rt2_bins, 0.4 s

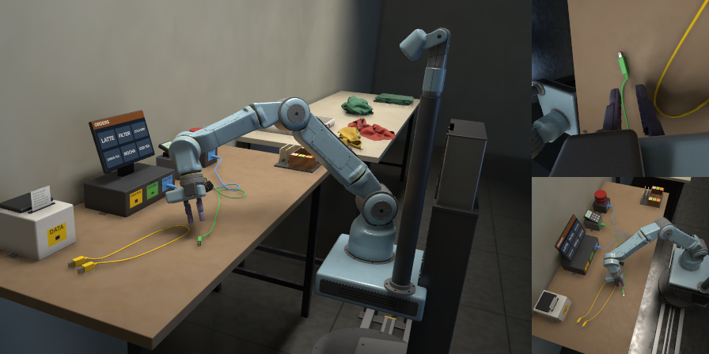R 482 398 65, -38 24 -89, 90 33 -29, 20. Base. Camera -114 1459 583, 34 -89 -31, -93 -37 6

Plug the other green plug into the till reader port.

0 120 143 121 125 129 144 185 128 128 128
